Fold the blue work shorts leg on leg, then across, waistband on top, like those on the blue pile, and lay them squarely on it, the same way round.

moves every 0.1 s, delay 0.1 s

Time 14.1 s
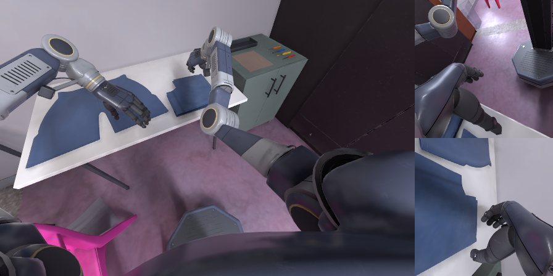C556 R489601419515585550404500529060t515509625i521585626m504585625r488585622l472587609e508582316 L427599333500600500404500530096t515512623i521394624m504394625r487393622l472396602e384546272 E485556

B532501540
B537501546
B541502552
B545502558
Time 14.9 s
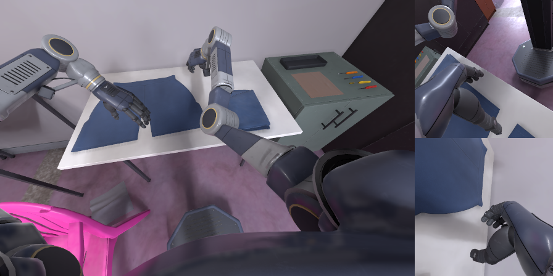C556 R489601418515585550404500529060t515509625i521585626m504585625r488585622l472587609e510582313 L427599333500600500404500530096t515512623i521394624m504394625r487393622l472396602e385546272 E485556

B553503569
B553503568
B552503567
B550503564
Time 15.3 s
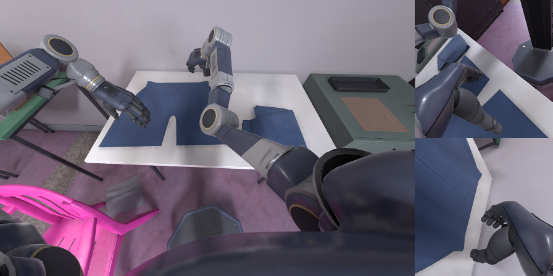C556 R489601418516585550404500529060t515509625i521585626m504585625r488585622l472587609e510582313 L427599333500600500404500530096t515512623i521394624m504394625r487393622l472396602e385546271 E485556

B547502560
B544502555
B539502550
B534501544
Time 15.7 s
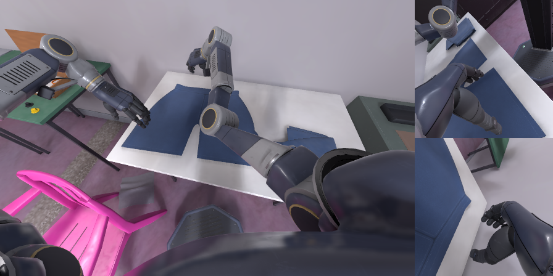C556 R489601418516585550404500529060t515509625i521585626m504585625r488585622l472587609e510582313 L427599333500600500404500530096t515512623i521394624m504394625r487393622l472396602e385546271 E485556

B529501537
B523500529
B516500521
B510500513
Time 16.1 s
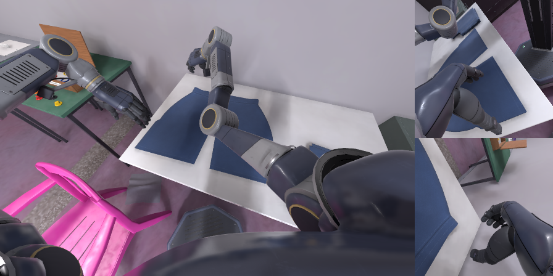C556 R489602418516585550404500529060t515509625i521585626m504585625r488585622l472587609e509582314 L428599333500600500404500530096t515512623i521394624m504394625r487393622l472396602e384546270 E485556

B504500505
hold
hold
R501502500t500502500m500499500r500499500l500499500 L501503499t500497501i500501500m500501500r500503500l500502501
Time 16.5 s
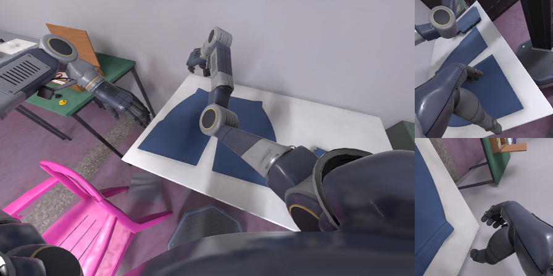C556 R489601418516585550404500529060t515509625i521585626m504585625r488585622l472587609e507582316 L428599333500600500404500530096t515512623i521394624m504394625r487393622l472396602e383546271 E485556

R500506501t500507500i500497500m500498500r500498500l500498500 L501507500t500491502i500504501m500503500r500505500l500503502
R500508501t500502500i500500499m500499500 L501508500500500499500t500497501i500502501m500501500
R501507500t500506500i500497500m500498500r500498500 L501508498t500489502i500507502m500506500r500505500l500504502
R501507500t500498500i500499500m500499500 L501509498t500499500i500504501m500503500r500503500l500501501
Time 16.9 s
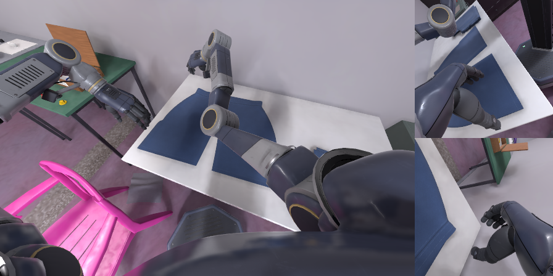C556 R489604419516585550404500529055t515513625i521583625m504583625r488584622l472585609e508583316 L428602333501600500404501530095t515507625i521397625m504396625r488398622l472398604e383548271 E485556

R501508500t500499500i500499500r500498500l500499500 L501510498t500497500i500505500m500505500r500505500l500503501
R501510501i500499500m500499500 L501512498499500499500i500502499m500505500
R501511502t500500499l500498500 L501513498t500498499i500502499m500505500r500505500l500504502e501507503
R501512502t500505500i500497500m500499500 L501513499i500503500m500505500e501505502
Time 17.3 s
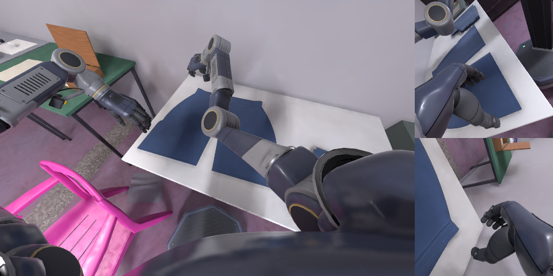C556 R489608420516585550404500529054t515513625i521582625m504582625r488582622l472584609e509584316 L428607332502600499404502530085t515503625i521403625m504402625r488403622l473405607e383551271 E485556

R501512501t500501500i500498500m500498500r500499500 L501513498501501499500t500497500i500505500m500505500r500505500l500502501e500506501
R501512501t500504500i500498500 L501514498i500502500m500501500e500509501
R501512501t500499500m499500500r500498500l500499500 L500514498500500499500t500492501i500504500m500502500r500505500l500504502
R500512501501501500500m500499500 L501514499t500498500i500503500m500503500
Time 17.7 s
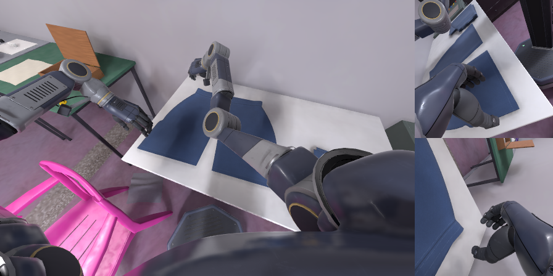C556 R489614421516585550404500529049t515516624i521579625m504580625r488581622l472583609e510586316 L428613332503600499405503530078t515500625i521407625m504406625r488408622l472407608e382553271 E485556

R501512501t499500500r500498500l500498500 L501514499500500499500t500497499i500505500m500505500r500505500l500504501
R501512501m500498500 L501513498t500499499i500505500m500505500
R501511502t499500500m500499500r500498500 L501513498500500499500t500497500i500505500m500505500r500505500l500505500
R500512501t501504500i500497500m500499500 L501513498t500495500i500505500m500505500l500503500
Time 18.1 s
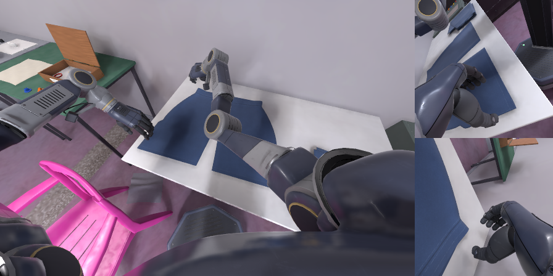C556 R489619422516585551405500530049t515515624i521579625m504579625r488579622l472581609e511588316 L428619332504600499405504530068t515495624i521413625m504412625r488414622l472411609e382558271 E485556

R501511501t501501500i500498500m500498500l500498500 L501513498499500499500t500495500i500505500m500505500r500505500l500505500e502506502
R501510501t501504500i500498500 L500511498t500496500i500504500m500505500
R501509501t500501500i500499500m500498500r500499500 L501510498t500495500i500505500m500505500r500505500l500505500
R501509500t500504500i500497500 L501510498t500495500m500505500l500503500
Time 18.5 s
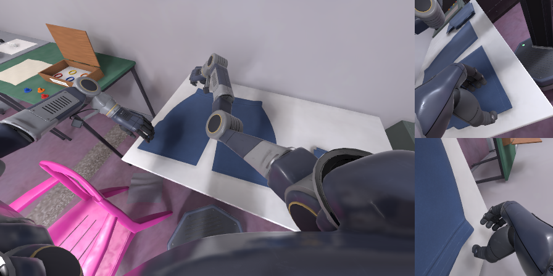C556 R489625423516585551405500530044t515518624i521577625m504577625r488578622l472579609e512589316 L428625331506600498405506530057t515490624i521419625m504418625r488419622l472417609e382561272 E485556

R501507500t499500500i500499500r500498500l500499500 L501509499500500499500i500505500m500505500r500505500l500504500
R500506500t500499500m500499500 L501508499t500496500m500505500
R501505500 L501506499t500496500
Rt500499500m500499500 L501503499t500496500i500502500m500501500
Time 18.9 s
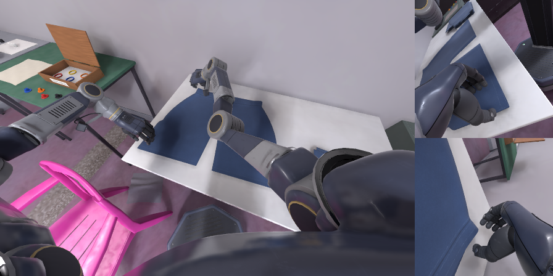C556 R489628424516585551405500530042t515519624i521575626m504576625r488576622l472578609e513589316 L428629331507600498405507530046t515485624i521424625m504424625r488424622l472421609e383564272 E485556

Lt500490499i500506499m500502499
R500499499 Lt500499500i500501500m500501500
Li500499500m499500500
R501499499 Lm500499501
